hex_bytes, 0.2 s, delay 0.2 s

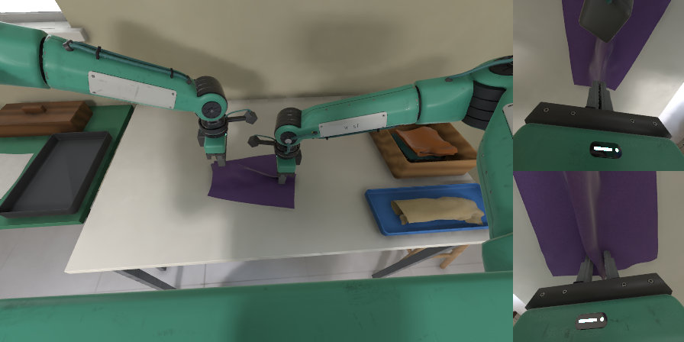R 80 559 398, -1 100 0, 0 0 100, 22. L -101 479 397, 0 100 1, 4 1 -100, 2. Head -3 53. Camera 572, 0 80 60, 100 0 0

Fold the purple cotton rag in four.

800800800801803817DDE800800800800800800FA5800800
